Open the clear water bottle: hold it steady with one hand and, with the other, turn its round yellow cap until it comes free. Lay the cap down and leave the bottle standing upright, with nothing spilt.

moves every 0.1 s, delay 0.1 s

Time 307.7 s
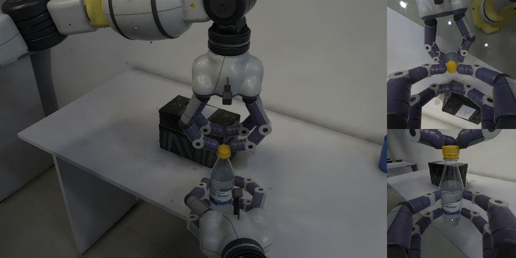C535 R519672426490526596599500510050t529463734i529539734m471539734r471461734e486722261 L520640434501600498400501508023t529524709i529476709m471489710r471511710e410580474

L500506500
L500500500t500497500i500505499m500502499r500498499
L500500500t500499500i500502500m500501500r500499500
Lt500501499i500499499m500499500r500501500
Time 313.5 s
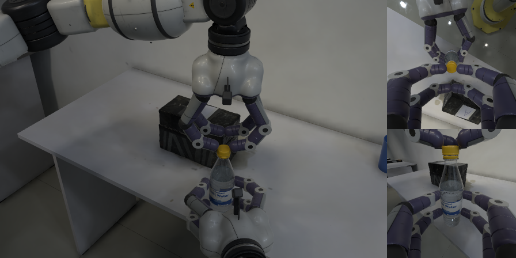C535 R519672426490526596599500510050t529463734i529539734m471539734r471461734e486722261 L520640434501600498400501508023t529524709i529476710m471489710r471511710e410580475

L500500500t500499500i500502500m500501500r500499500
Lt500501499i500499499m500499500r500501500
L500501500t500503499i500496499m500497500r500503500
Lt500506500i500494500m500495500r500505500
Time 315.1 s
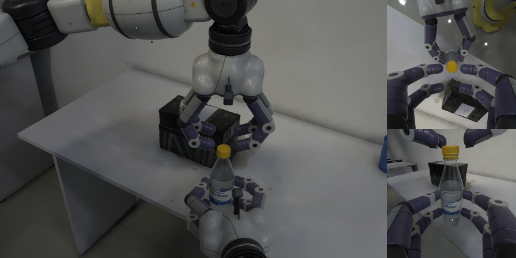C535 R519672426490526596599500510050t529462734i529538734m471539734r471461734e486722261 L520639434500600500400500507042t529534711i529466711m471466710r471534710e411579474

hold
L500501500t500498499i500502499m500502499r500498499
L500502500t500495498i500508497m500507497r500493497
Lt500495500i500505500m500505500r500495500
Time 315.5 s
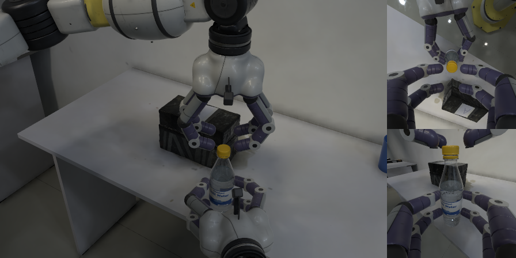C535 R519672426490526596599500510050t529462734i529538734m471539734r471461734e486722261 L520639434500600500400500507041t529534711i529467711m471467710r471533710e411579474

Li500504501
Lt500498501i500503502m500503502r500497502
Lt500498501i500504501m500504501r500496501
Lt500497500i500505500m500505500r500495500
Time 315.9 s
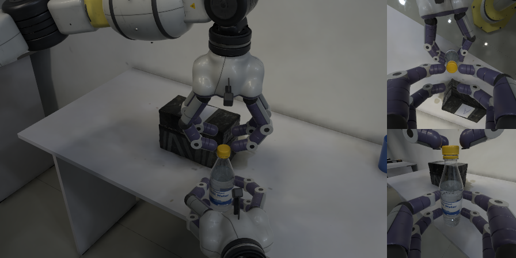C535 R519672426490526596599500510050t529462734i529538734m471539734r471461734e486722261 L520640434500600500400500507029t529528711i529473711m471473710r471527710e411579474

Lt500496500i500505500m500505500r500495500
Lt500496500i500506500m500505500r500495500
Lt500501499i500500499m500505500r500495500
Lt500501499i500500499m500505500r500495500
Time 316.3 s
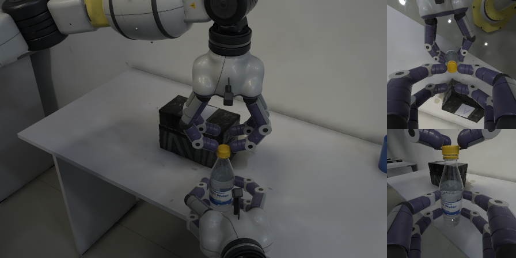C535 R519672426490526596599500510050t529462734i529538734m471539734r471461734e486722261 L520639434500600500400500507024t529526712i529476712m471479711r471521711e411579474

Lm500505500r500495500
Lm500505500r500495500
Lm500505500r500495500
Lm500505500r500495500
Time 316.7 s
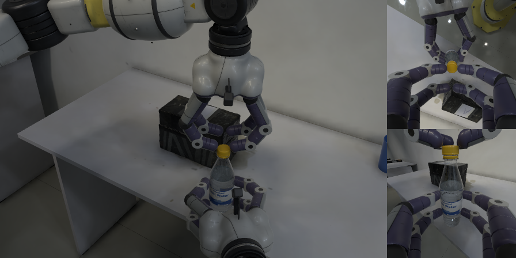C535 R519672426490526596599500510050t529462734i529538734m471539734r471461734e486722261 L520639434500600500400500507025t529527710i529476711m471484711r471516711e411579474

Lm500505500r500495500
Lt500496499i500504498m500503498r500497498
Lt500495499i500505498m500503498r500497498
Lt500494499i500506498m500504498r500496498
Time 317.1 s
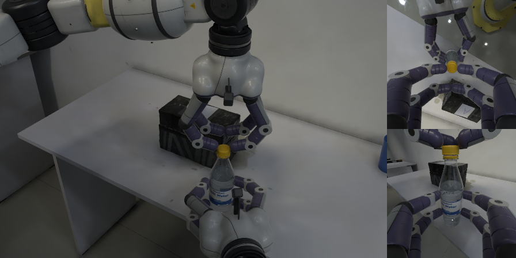C535 R519672426490526596599500510050t529462734i529538734m471539734r471461734e486722261 L520639434500600500400500507023t529526710i529476710m471489710r471511710e411579474

hold
L500501501
Lm500503498r500497498
hold
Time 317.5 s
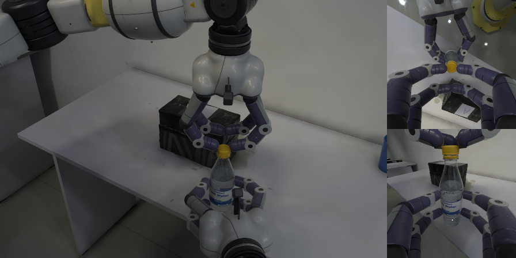C535 R519672426490526596599500510050t529462734i529538734m471539734r471461734e486722261 L520639434500600500400500507022t529524711i529476711m471489710r471511710e411579474

L500504500
L500506500
L500508501
L500510501
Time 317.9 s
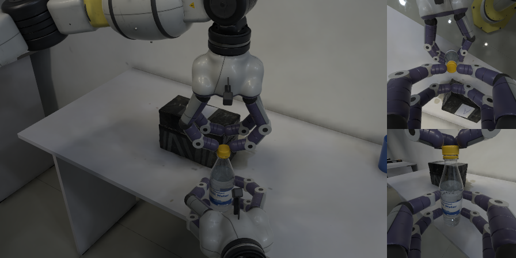C535 R519672426490526596599500510050t529462734i529538734m471539734r471461734e486722261 L520639434500600500400500507022t529524711i529476711m471489710r471511710e411579474

L500510501
L500511501
Lt500495499i500508498m500505498r500495498e500500500
hold
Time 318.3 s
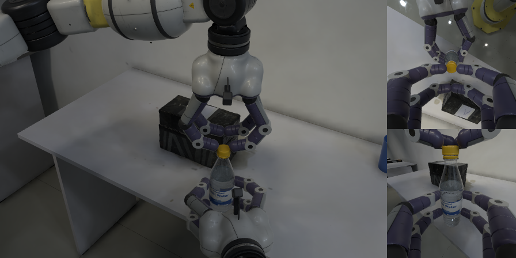C535 R519672426490526596599500510050t529462734i529538734m471539734r471461734e486722261 L519640434501600499400501507023t529524709i529476710m471489710r471511710e410580474

Lt500494499i500510497m500506497r500494497
hold
Lt500493498i500511496m500507496r500493496
hold
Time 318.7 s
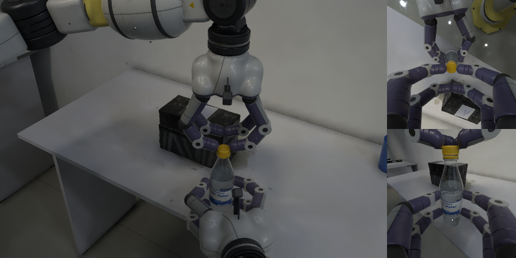C535 R519672426490526596599500510050t529462734i529538734m471539734r471461734e486722261 L519640434500600499400501507023t529524709i529476710m471489710r471511710e410579474

L501511500i500513496m500508495r500492495
hold
L500512501t500492497i500514495m500510494r500490494
L500512501
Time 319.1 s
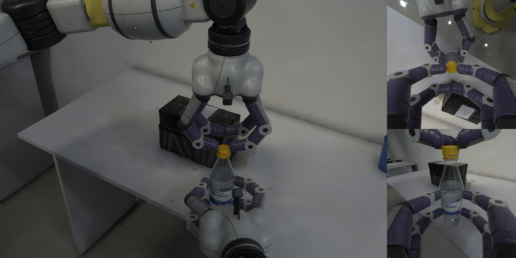C535 R519672426490526596599500510050t529462734i529538734m471539734r471461734e486722261 L519640434500600499400501507023t529524709i529476710m471490709r471510709e410579474

L501513501t500491497i500516494m500511494r500489494
hold
L500513500
L500514500t500489496i500517493m500513493r500487493
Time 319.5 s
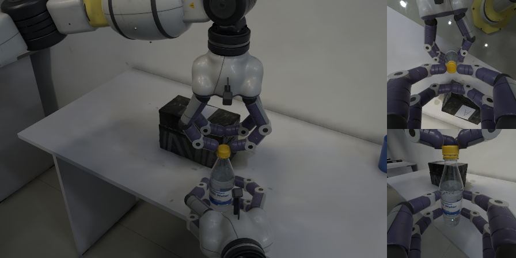C535 R519672426490526596599500510050t529462734i529538734m471539734r471461734e486722261 L520640434500600498400501508023t530524709i529476709m471490709r471510709e410579474

Ri500474492m500471490
L501515501t500488496i500519493m500514492r500486492
hold
Li500520492m500515491r500485491
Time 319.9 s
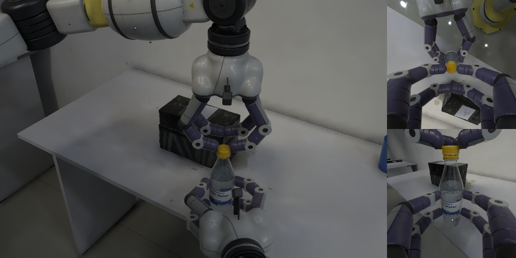C535 R519672426490526596599500510050t529463734i529539734m471539734r471461734e486722261 L519640434501600498400501508023t530524708i529475709m471490709r471510709e410579475

hold
Lt500487495i500522491m500516490r500484490
hold
Lt500486495i500523491m500517490r500483490
L500517500
L500519500
L501521501
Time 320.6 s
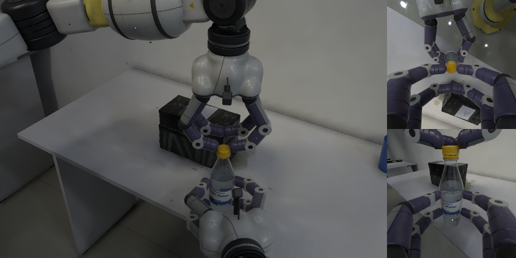C535 R519672426490526596599500510050t529463734i529539734m471539734r471461734e486722261 L519640434501600498400501508023t530524708i529475709m471490709r471510709e410579475

L501522501
L500522501503498501500
L500522501503496501500
L500522501504495501500
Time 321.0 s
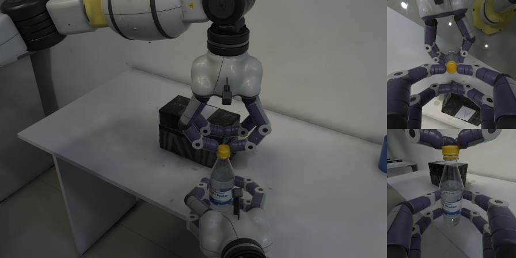C535 R519672426490526596599500510050t529463734i529539734m471539734r471461734e486722261 L519640434501600497400501507023t530524708i529475708m471490709r471510709e410580475

L499522501504494501500
L499522501504493501500
L499522501504493501500
L499522500504493501500
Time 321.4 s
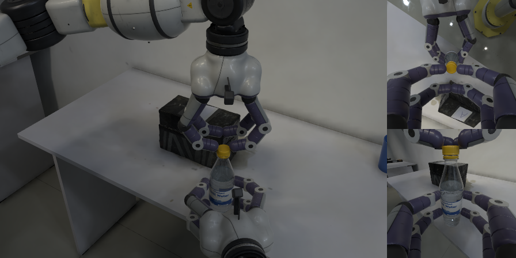C535 R519672426490526596599500511050t529463734i529539734m471539734r471461734e486722261 L519640434501600497400501500023t529524708i529475708m471490709r471510709e409580476

L499522501504493501500
L499522501504493501500
L499522500504492502500
L499522501504492502500
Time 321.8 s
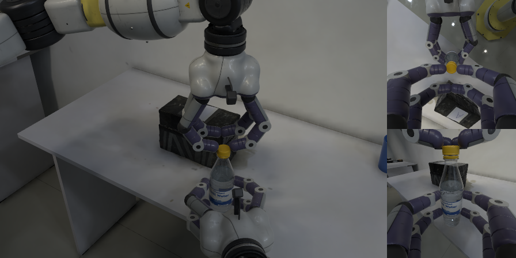C535 R519672426489526596599500511050t529463734i529539734m471539734r471461734e486722261 L518640434502600497400501493023t529524708i529475708m471490709r471510709e408580476

L499522501504491502500
L498522500504491502500
L498522500504490502500
L498522500504489502500
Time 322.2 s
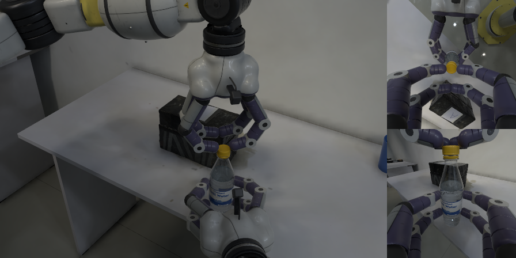C535 R519672426489526596599500511050t529463734i529539734m471539734r471461734e487722261 L518640434501600497402501483023t529524708i529475708m471490709r471510709e408580477

L498522500504488502500
L497522500504487502500
L497522500504486502500
L497522499503485503500
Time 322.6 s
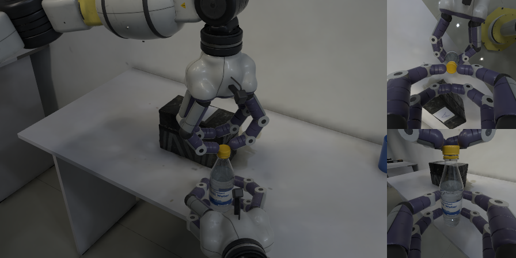C535 R519672426489526596599500511050t529463734i529539734m471539734r471461734e487722261 L517640434502600497405501470023t529524708i529475708m471490709r471510709e407579478

L497522499503484503500
L496520499503482503500
L496518498503482503500
L496515498503482503500
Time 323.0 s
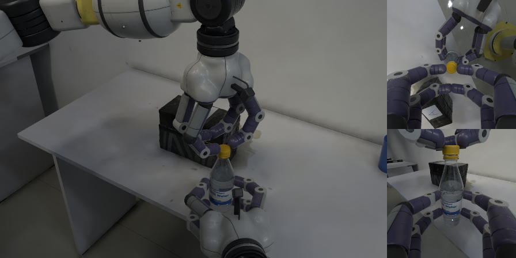C535 R519672426489526596599500511050t529463734i529539734m471539734r471461734e486722261 L515640433503600497416501446023t530524708i529475708m471490709r471510709e405578479

L496512497503481504500e503495495
L497509497503481504500e504492493
L497506497502482503500
L498507498502489502500
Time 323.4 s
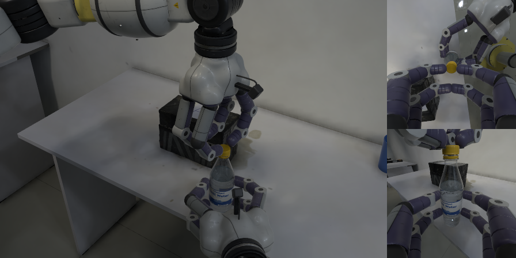C535 R519672426490526596599500511050t529463734i529539734m471539734r471461734e486722261 L514640432502600498431500427023t530524709i529475709m471490709r471510709e405575478

hold
L499508500501500502500
hold
L499508500501498502500
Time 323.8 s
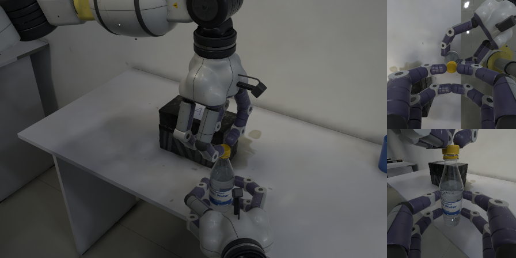C535 R519672426490526596599500511050t529462734i529539734m471539734r471461734e486722261 L513640431502600499441501419022t530524710i529476710m471490709r471510709e405574478

L499507497501489502500
L497507495500477502500e503495496
L497506492500465502500e501487494
L498506489500457502500e502485492
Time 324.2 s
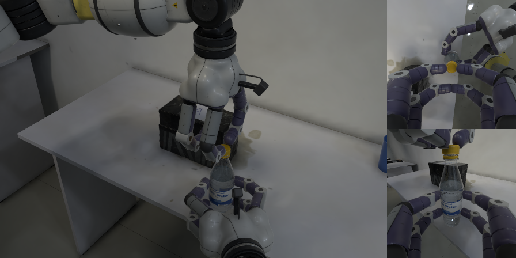C535 R519672426490526596599500511050t529462734i529539734m471539734r471461734e486722261 L513639431502600499456500410022t530524710i529476710m471490709r471510709e404573478

L500505488500454502500
L501504489500453501500
L503504489500453501500t500485493i500523489m500518490
L505504489499452501500
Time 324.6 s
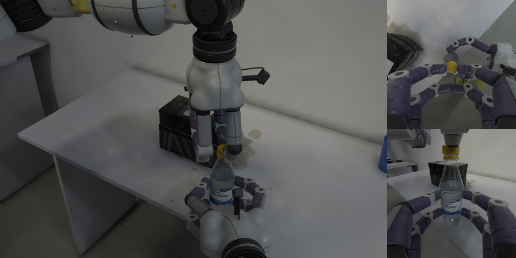C535 R519672426490526596599500510050t529463734i529539734m471539734r471461734e486722261 L512639427501600500513500401022t530524710i529476710m471490709r471510709e405567475

L507504490499452501500e507490488
L508504492499452501500e507489487
L510504493499451501500e508490486
L511504495499451501500
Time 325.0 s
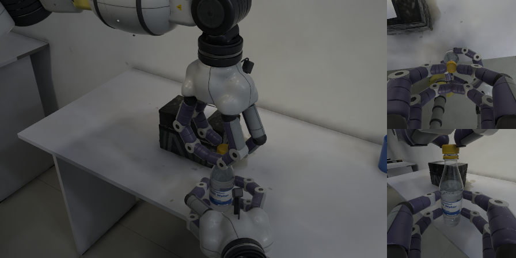C535 R519672426490526596599500510050t529463734i529539734m471539734r471461734e486722261 L515639422501600501582500443022t530523710i529476711m471491709r471510709e407561470

L512504497499449500500
L512503499499449499500
L511503502499449499500
L511503504499449500500e504491489
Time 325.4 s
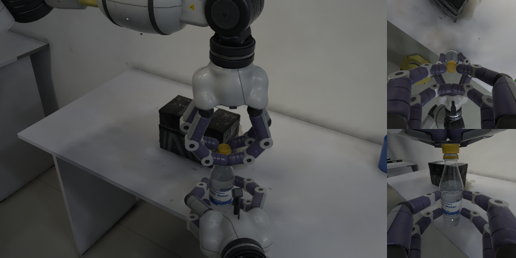C535 R519672426490526596599500510050t529462734i529539734m471539734r471461734e486722261 L520639421500600501599500515022t530523711i529476711m471491709r471510709e410557463

L511503506499449500500e503490489
L509503508500450499500
L506503510500450499500
L505503510500448499500
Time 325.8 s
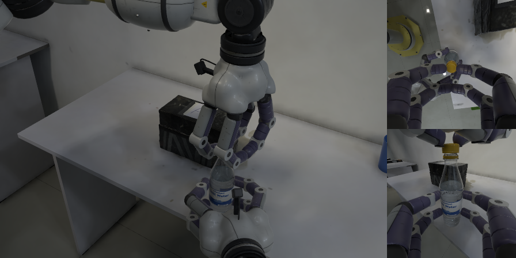C535 R519672426490526596599500510050t529462734i529539734m471539734r471461734e486721261 L524639423499600500568500573022t530523711i529476711m471491709r471510709e412553458

L503503511500449499500
L500503511500450499500
L498503512500448499500e492486497
L497503511500453499500
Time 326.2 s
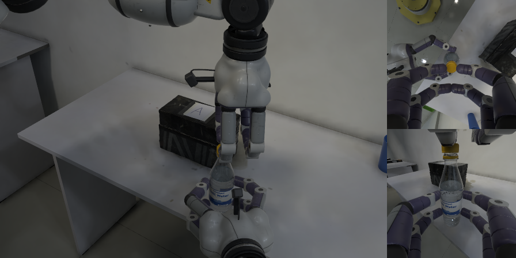C535 R519672426490526596599500510050t529462734i529538734m471539734r471461734e486722261 L526639428499600500497500600022t530524711i529476711m471491709r471510709e412549456

L496502508500464499500
L497501505500476499500
L498499502500489499500
L499498500
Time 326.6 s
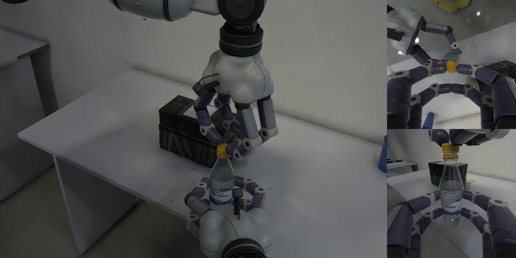C535 R519672426490526596599500510050t529462734i529538734m471539734r471461734e486722261 L524638432500600500436500577022t530524711i529476711m471491709r471510709e409544455

hold
hold
hold
L500493500
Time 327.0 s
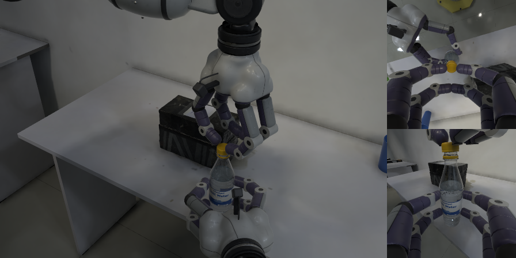C535 R519672426490526596599500510050t529462734i529538734m471539734r471461734e486722261 L524638432500600500435500576022t530524711i529476711m471491709r471510709e408543455

Rt500514496i500480495m500478493r500521494 L499485501
Rt500505499i500493499m500492498r500507498 L492479505500501500500
Rt500499500i500501500m500501500r500499500 L482480511500503500500
Rt500497500i500503500m500503500r500497500 L471487518500509500500
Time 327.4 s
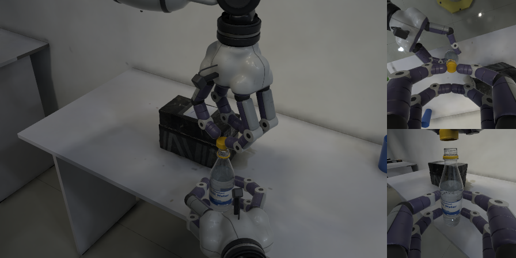C535 R519672426490526596599500510051t529462734i529539734m471539734r471461734e486722261 L524634432500600500435500576022t530524711i529476711m471490709r471510709e407541455

Rt500496500i500504500m500504500r500496500 L463495522500515501500
Rt500483500i500516500m500517500r500484500 L464500520499517501500
Rt500471500i500531500m500532500r500471500 L468501517499518501500
Ri500525500m500525500r500476500 L473501514499518502500
